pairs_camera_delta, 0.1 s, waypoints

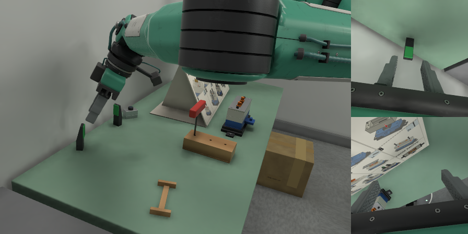R 216 -300 1185, -11 91 41, 67 -23 71, 110. L -194 -10 739, -53 79 30, 11 42 -90, 42. Camera 1217, 12 -91 -41

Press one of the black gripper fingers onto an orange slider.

R: position x=+0 y=+0 z=+0 rotation rx=+0.2 ry=+0.0 rz=+0.1 | L: position x=-30 y=+43 z=+18 grip=+1
